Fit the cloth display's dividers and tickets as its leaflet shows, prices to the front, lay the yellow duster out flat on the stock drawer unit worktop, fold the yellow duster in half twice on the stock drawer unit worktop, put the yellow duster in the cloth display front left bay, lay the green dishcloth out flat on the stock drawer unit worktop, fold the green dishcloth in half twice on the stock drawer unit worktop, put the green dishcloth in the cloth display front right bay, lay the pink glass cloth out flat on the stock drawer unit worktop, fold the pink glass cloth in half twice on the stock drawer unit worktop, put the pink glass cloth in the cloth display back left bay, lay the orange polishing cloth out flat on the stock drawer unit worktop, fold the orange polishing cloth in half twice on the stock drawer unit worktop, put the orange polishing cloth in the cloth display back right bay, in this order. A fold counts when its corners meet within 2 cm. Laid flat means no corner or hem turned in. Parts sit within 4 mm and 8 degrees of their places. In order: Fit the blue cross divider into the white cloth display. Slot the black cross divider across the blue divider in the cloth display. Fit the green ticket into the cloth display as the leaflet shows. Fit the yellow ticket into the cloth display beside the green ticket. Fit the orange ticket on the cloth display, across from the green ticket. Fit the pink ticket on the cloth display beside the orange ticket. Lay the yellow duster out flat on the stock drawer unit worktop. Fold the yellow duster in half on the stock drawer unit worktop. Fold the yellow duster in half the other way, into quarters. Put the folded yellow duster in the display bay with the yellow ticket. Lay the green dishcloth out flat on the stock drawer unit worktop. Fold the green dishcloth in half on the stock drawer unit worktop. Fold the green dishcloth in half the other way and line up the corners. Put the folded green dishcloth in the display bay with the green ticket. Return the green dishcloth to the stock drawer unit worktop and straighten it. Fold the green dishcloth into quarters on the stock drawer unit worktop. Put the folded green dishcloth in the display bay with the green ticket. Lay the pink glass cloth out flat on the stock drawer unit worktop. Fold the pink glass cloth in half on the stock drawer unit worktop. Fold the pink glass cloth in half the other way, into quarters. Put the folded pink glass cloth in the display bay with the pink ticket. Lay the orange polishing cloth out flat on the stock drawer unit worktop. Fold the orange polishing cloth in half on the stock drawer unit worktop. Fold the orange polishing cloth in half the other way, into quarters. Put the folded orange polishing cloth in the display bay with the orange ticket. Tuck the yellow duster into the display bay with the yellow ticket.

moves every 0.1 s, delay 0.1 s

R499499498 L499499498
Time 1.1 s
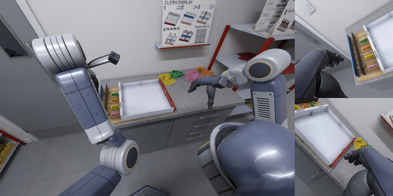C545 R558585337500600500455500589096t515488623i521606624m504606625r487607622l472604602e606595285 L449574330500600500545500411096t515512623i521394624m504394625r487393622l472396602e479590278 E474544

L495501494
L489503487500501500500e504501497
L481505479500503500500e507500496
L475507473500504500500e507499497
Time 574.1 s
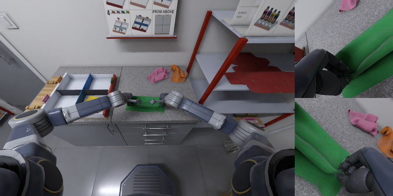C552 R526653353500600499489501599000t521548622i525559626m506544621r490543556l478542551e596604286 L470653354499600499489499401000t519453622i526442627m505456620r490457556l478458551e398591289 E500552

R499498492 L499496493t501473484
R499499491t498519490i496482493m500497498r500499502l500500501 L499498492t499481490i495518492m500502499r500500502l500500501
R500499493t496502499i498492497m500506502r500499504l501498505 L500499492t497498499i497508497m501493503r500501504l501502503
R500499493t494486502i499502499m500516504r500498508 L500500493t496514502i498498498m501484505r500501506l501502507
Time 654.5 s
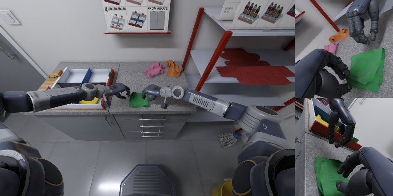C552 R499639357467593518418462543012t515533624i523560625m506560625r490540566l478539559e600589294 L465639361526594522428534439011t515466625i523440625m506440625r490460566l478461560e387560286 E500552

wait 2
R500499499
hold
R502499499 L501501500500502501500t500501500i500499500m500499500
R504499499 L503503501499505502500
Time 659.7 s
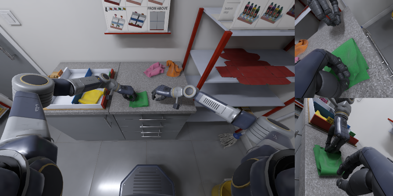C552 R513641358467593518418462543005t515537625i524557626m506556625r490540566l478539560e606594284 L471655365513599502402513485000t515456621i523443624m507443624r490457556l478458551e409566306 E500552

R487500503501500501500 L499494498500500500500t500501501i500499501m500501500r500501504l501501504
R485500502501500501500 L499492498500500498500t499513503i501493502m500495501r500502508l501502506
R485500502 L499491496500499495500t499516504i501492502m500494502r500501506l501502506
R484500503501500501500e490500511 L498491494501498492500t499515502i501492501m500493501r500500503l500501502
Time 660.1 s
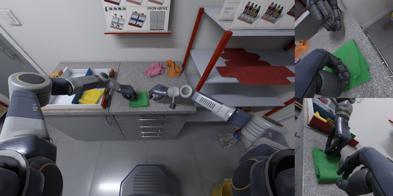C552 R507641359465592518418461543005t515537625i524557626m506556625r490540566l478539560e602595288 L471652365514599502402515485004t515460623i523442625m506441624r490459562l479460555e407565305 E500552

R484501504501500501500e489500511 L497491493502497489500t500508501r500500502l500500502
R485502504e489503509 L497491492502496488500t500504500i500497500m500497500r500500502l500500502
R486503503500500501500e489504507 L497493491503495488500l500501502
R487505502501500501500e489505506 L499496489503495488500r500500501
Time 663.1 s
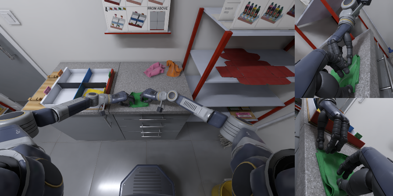C552 R494654363462591520420457542004t515538624i524557626m506556625r490540566l478539560e589605291 L472652355552584517421555473023t515472624i523434625m506434625r490460566l478461559e392586284 E500552

Rt500497500
R500502499
Rt500496501
R500502498
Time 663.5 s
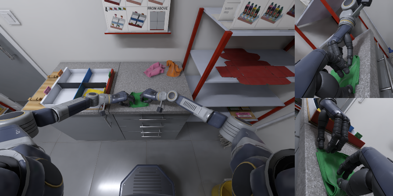C552 R494654363462590520420457542003t515539623i524557626m506556625r490540566l478539560e589605291 L472652355552584517420554473023t515472624i523434625m506434625r490460566l478461559e392586284 E500552

hold
Rt500494502 L500500499
L500501499
Rt500493502
L501501499
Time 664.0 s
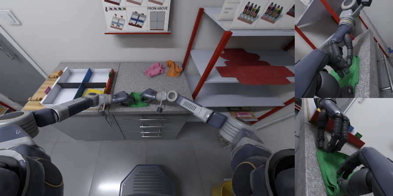C552 R494654363462590520420457542003t515539624i524557626m506556625r490540566l478539560e589605291 L472652355552584517421554473023t515472624i523434625m506434625r490460566l478461559e392586284 E500552

Rt500492502 L501501499
L501501499
Rt500491502 L501501499
R500503499 L503501499t500501500
L504501499
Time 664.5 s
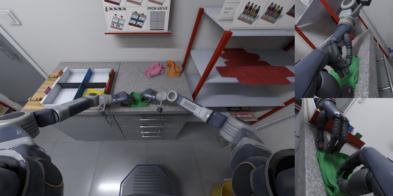C552 R494654363462590520420457542003t515539624i524557626m506556625r490540566l478539560e589605291 L472653355552584517421554473022t515471624i523434625m506434625r490460566l478461559e393587284 E500552

R500503498t500491502 L505501498t500502501
Rt500490503 L505500498t500503501
R500502498 L506500498
L505501499t500504501
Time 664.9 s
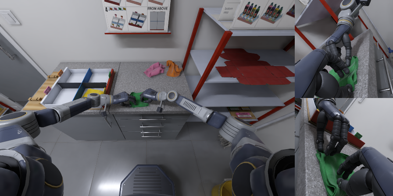C552 R494654364462590520420457542004t515538624i524557626m506556625r490540566l478539560e589605291 L474653355552584517420554473022t515471624i523434625m506434625r490460566l478461559e393587285 E500552

Rt500490502 L505501499
Rt500489502 L505501499
L505501498t500505501
L504500498
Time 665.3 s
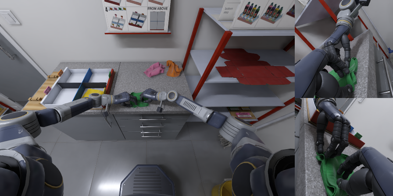C552 R494654364462590520420457542004t515538624i524557626m506556625r490540566l478539560e589605291 L476653355552584517420554473022t515471624i523434625m506434625r490460566l478461559e393587285 E500552

Rt500489502 L503501499
L502501499
Lt501505501
Rt500489502
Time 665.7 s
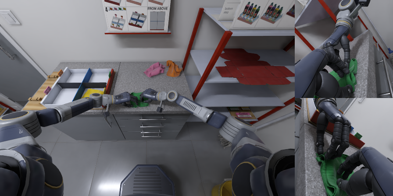C552 R493654363462590520420457542005t515537624i524557626m506556625r490540566l478539560e589605291 L477653355552584517420554473023t515472625i523434625m506434625r490460566l478461559e394587285 E500552

hold
Lt501505500
Rt500489502 L500501500501499500500
L498500500
Rt500488502 L496500500t501505501
Rt500488503 L494501500
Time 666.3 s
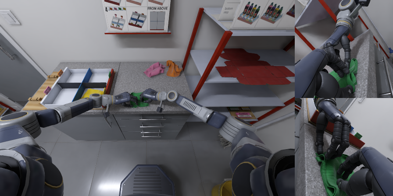C552 R493654363462590520420457542005t515537624i524557626m506556625r490540566l478539560e589605291 L476653355552584518421555473024t516473624i523434625m506434625r490460566l478461559e393587285 E500552

L494501500
L494500501
L493500501
L493501501t499504501
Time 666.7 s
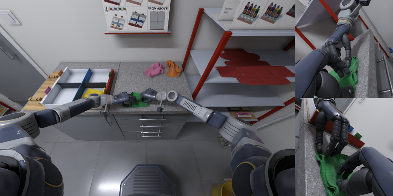C552 R493654363462590520420457542005t515537625i524557626m506556625r490540566l478539560e589605291 L474652355552584518421555473024t516473624i523434625m506434625r490460566l478461559e392587284 E500552

L494501500
L494501500
R500503499 L495500500t498505501
L497501500
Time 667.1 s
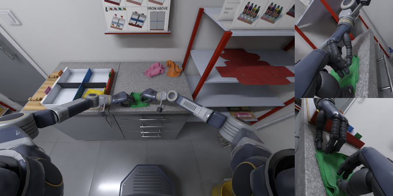C552 R493653364462590520420457542005t515537625i524557626m506556625r490540566l478539560e589605291 L471652355552584518421555473024t516473624i523434625m506434625r490460566l478461559e392587283 E500552

R501503498t500489502
R501503498 L499501500
Rt500489501
hold
Rt500490501
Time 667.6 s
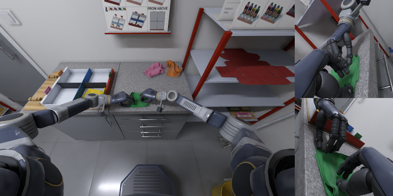C552 R493653364462590520420457542006t515536624i524557626m506556625r490540566l478539560e589605291 L471653355552584518421555473023t515473624i523434625m506434625r490460566l478461559e392587283 E500552

Lt498505501
L500500500
L500497500
Rt499492502 L499494500500500501500
L499491501500501502500
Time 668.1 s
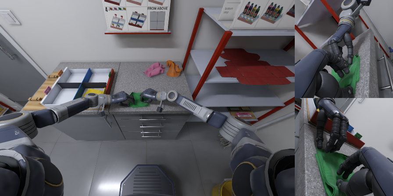C552 R493654363462590520420457542007t515535624i524557626m506556625r490540566l478539560e589605291 L471652355551584518421554473027t514476625i523434625m506434625r490460566l478461559e392586283 E500552

L500489502500502503500t501498499
Rt500493502 L500490504498503505500t501496499
L498493507497505508500
L497495509497506510500
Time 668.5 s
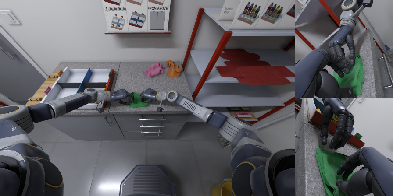C552 R493654363462590520420457542006t515536624i524557626m506556625r490540566l478539560e589605291 L470648357545588513415547476025t514474625i523434625m506434625r490460566l478461559e392578289 E500552

Rt500494502 L498495509498506511500
L500496509498505511500
L501498509498505511500
L502500508498505511500
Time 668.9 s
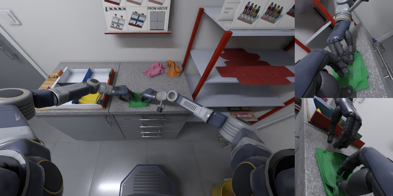C552 R493653363462590520420457542005t515537625i524557626m506556625r490540566l478539560e589605291 L469647361531595506407532482024t515473624i523434625m506434625r490460566l478461559e398568297 E500552

L503500508499505510500
Rt499494502 L502500506499504508500
L502500504499502506500
L501499502
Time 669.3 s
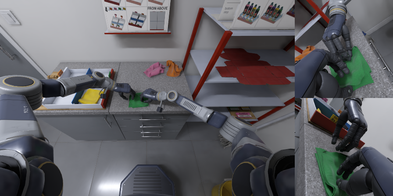C552 R493653363462590520420457542005t515537625i524557626m506556625r490540566l478539560e589605291 L469647364520598503403520487024t515473624i523434625m506434625r490460566l478461559e403564302 E500552

hold
Rt499493501
hold
hold
Rt499493501
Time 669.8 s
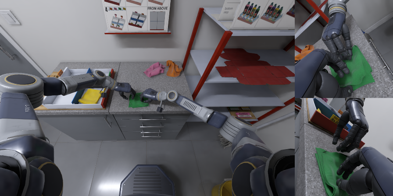C552 R493653363462590520420457542005t515537625i524557626m506556625r490540566l478539560e589605291 L469647364519598503403519487024t515473624i523434625m506434625r490460566l478461559e405563303 E500552

L500500499
Rt499493501 L500501498
hold
hold
Rt499494501
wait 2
L500502499500501501500i500499500m500499500
L501505498t500501500i500498500m500498500
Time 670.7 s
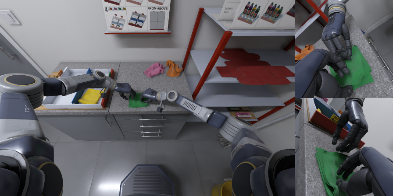C552 R493654363462590520420457542005t515537624i524557626m506556625r490540566l478539560e589605291 L469648364519598503403519487024t515473624i523434625m506434625r490460566l478461559e405563303 E500552

L501508498500501501500
L501509498500501501500
L501510498500501501500
L500510498
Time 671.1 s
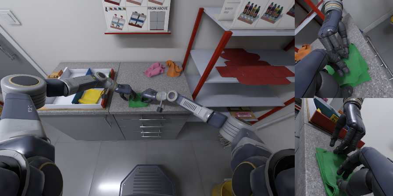C552 R493654363462590520420457542005t515537624i524557626m506556625r490540566l478539560e589605291 L469651364517599502402517488027t514474624i524432625m506432625r490460566l478461559e406566304 E500552

L500508499
L500505499
Rt499495501
Lt501500500
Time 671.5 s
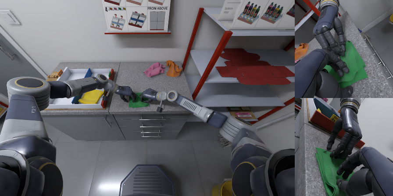C552 R493654363462590520420457542005t515537624i524557626m506556625r490540566l478539560e589605291 L469654363517599502402517489027t514474624i524432625m506432625r490460566l478461559e407567304 E500552

hold
hold
R500503499t500495502
L501501499t501501500
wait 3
Rt500493501 L500502499
Lt501498500i500501500m500501500
L502501499500500498500t501489498i500506499m500505498r500500498l501499499
Rt499493502 L502501499500500497500t502482495i499509498m500509497r500500497l501500497
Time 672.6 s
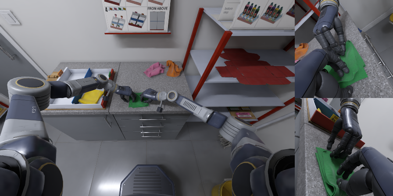C552 R494654363462590520420457542004t515538624i524557626m506556625r490540566l478539560e589605291 L469654364517599503402517489026t515474624i524433625m506433625r490460566l478461559e407567305 E500552

L502501499500500497500t502475491i498513496m500512495r500500497l501500497
L502499500501500497500t501486495i499508498m500508498r500500497l501500497
L502499500501500496500t501488496i499508498m499507498r500500497
R500502499 L501501499500500496500m499506499r500500497l500500498
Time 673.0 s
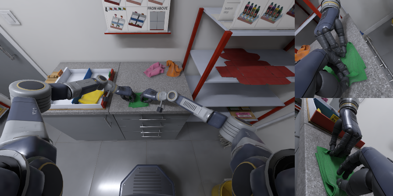C552 R493654363462590520420457542004t515538624i524557626m506556625r490540566l478539560e589605291 L470655364522597503403523489000t516455619i523442623m506444622r490460561l480461555e406571303 E500552

L501502499500500495500t501488495i499509497m500507498r500500497l500500498
Rt499493501 L501502499501500494500t501487495i499511497m500507498l500500498
L502502499501500494500r500499497l500499498
Rt499493501 L502501499501500493500t501486494i498512496m499508497
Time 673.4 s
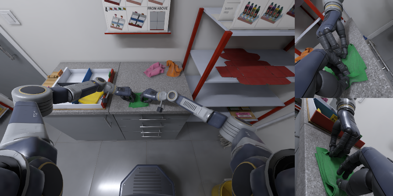C552 R494654363462590520420457542005t515537624i524557626m506556625r490540566l478539560e589605291 L471655364530595504405531489000t517454620i523443624m506446623r490460558l479460553e405575302 E500552

L501502499501500492500t501485493l500499499
R500503499 L501501499501500494500i498513495m500508496r500499499l500499499
hold
Rt499493502 L501501499t502486493m500505498r500499499l500499499
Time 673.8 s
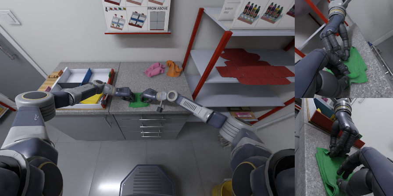C552 R494654363462590520420457542005t515537624i524557626m506556625r490540566l478539560e589605291 L472655364538592505408539490000t516452620i524444625m506450621r490459557l479459551e405579300 E500552

Lr499499499
Li497513495r499498499
Lt502485493m500505497
hold
Lm500506497
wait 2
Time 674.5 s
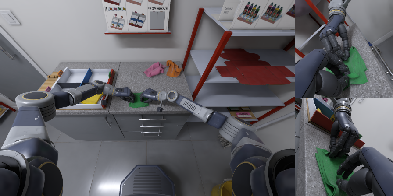C552 R494654363462590520420457542005t515537624i524557626m506556625r490540566l478539560e589605291 L472655364538592505408539490000t516451620i525444625m505450622r490457556l478458551e405579300 E500552

L500498500i496514495
R499502498 L499495500499500499500t502487494i497512495m500505497r500500501l500500501
L498493499t500497499i498507498m500499500r500501502l501501503
R500499499499500500500 L497493499t500514503i500494500m501488503r500502505l501502507
R500496499 L495495499t499520504i500490500m501484503r500502508l500502504
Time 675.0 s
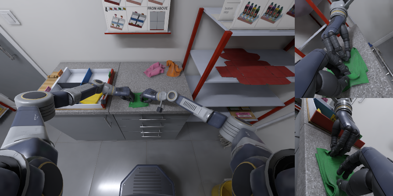C552 R493654363462590520420457542005t515537624i524557626m506556625r490540566l478539560e589605291 L471654364539592504409539489000t516452621i524444625m506451622r490457557l478459552e405579300 E500552

R500494498 L494496499t500520504i500492500m501487503l500501502
R500494498 L495497499t499515501i500491500m500490501r500501505l500500502
R501495499t501499500 Lt500507500r500500502
Rt501504499 Li500496500r500500501
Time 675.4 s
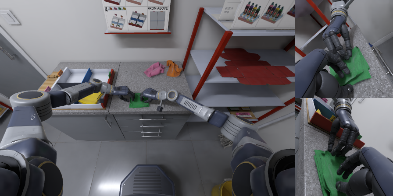C552 R493652363462591519420458542011t514531626i524557626m506556625r490540566l478539560e590603291 L469652364539592504409539489026t515474624i524433625m506433625r490460565l478461557e403578299 E500552

R500498499t501506499 Ll500500502
hold
hold
Ll501500500
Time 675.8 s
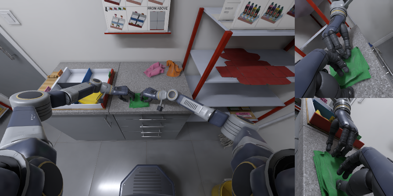C552 R493651363462591519420458542006t515536625i524557626m506556625r490540566l478539560e590603292 L469652364539592504409539489030t515476624i524431625m506431625r490460566l478461559e403578299 E500552

R500496499500499499500t500499500i500501500m500502500 L499496498500499500500
R500491499499498497500 L497490498500496501500
R498486499498497494500t500497500i500503500m500503500e502473519 L493484498500493502500t500497500i500501500m500501500
R496483500497496492500 L489479498500490502500t501493499i499503500m500503499r500500498l500500499
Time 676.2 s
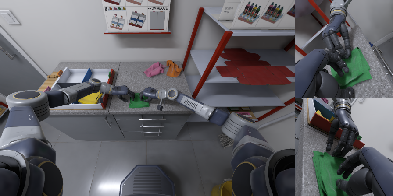C552 R493650363464592518418460541007t515536625i524558626m506558625r490540566l478539560e591601293 L468650363538592505409539487030t515476624i524431625m506431625r490460566l479461559e401576298 E500552

R492486501496494490500t500496500i500504500m500504500 L484478497499488502500t500497500i500501500m500501500r501500500l500501500
R487493501496492489500 L480481496499486503500t501490498i499505499m500505499r500500499l500500499
R483496501496491488500t500496500i500504500m500504500 L478484495499486503500t500499500i500501500m500501500r500500501l500500501
R483497501496490488500i500502500 L477484494498486503500t500492498i500505499m500504499r500500499l500500499
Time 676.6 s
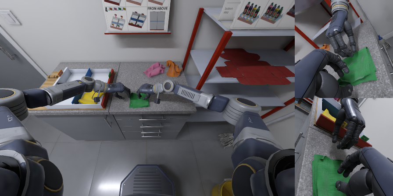C552 R489645363478597509409476534016t515532625i524562625m506562625r490540566l478539560e584586307 L460641363532594511412534468019t516468623i523434625m506435625r490460565l479461559e390564289 E500552

R484497501496490489500t500496500i500503500m500503500 L477484495498486503500t499502501i500499501m500500501r500500501l500500501
R484498501497491489500 L478484495499486503500t500494499i500503499m500504499r500500499l500500499
R482498501497491488500t500497500i500503500m500503500 L479484496499488503500t500504501i500499500m500499500r500500501l500500501
R480500500497491488500 L480486496498490503500t500494499i500504499m500504499r500500499l500500499
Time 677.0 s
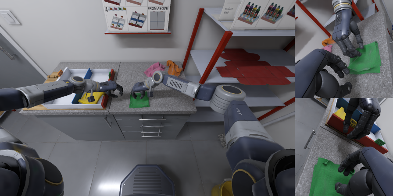C552 R482644364495600501402495521023t515528625i524565625m506565625r490540566l478539560e568579314 L450635361525596515419530449013t516465623i523436625m506437624r490460565l478461559e385554281 E500552

R477501500498491488500i500502500e449486510 L481489498498492503500t499502501i500500501m500501501r500500501l500500501
R475502501499491487500e443487506 L481491499499493502500i500502501m500503501
R477503500500492488500t500499500m500501500e445492501 L484492499499495502500t500502501i500502501m500502501
R483502499500494491500 L489494498499497501500i501500500m500501500
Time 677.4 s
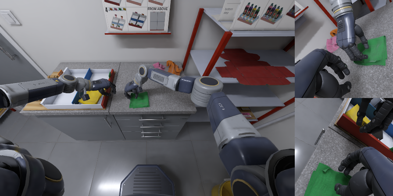C552 R473645364515599499401515507026t515526625i524568625m506567625r490540566l478539560e546574316 L441630360520597516425526439013t515466624i523438625m506439625r490460566l478461559e384547277 E500552

R491500499500497495500 L495495499500498501500t501490497i500504498m500504498r500500499l501500499
Lt500497499i500503499m500502499r499500500l501500500
Lt501490497i499506499m500505498r500500498l500500498
Lt502485495i498509498m499508497r500500497l500500497
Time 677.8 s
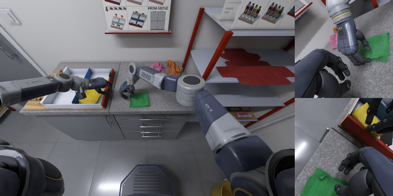C552 R469645365521598499402521503027t515526625i524568625m506568625r490540566l478539560e539574315 L439629360519597516426524437004t516461622i524441624m506442624r490460565l479461559e384545277 E500552

Lt502483493i498509497m499509496
Lt499510504i501496502m500495503r500500502l500500502
Lt499512504r500500502l500500502
L501498499i501496501r500500502
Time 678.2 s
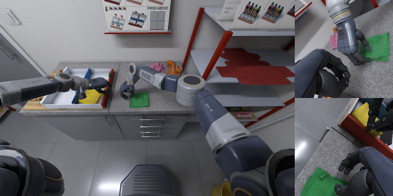C552 R469646365521598499402521503027t515526625i524568625m506568625r490540566l478539560e539574315 L438629360519597516426524437000t516457622i523443625m506445624r490460564l479461558e384545277 E500552

L501498499r500500501l500500501
hold
hold
hold
R501502498
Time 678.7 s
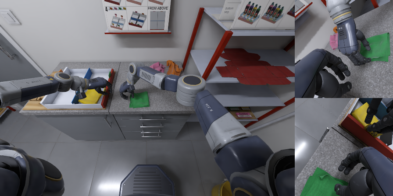C552 R469646365521598499402521503027t515526625i524568625m506568625r490540566l478539560e539574315 L438628360519597516426524437009t515465624i524441625m506441626r490460566l478461559e384545277 E500552

R501505497
R502508496
R503510496
R503512497
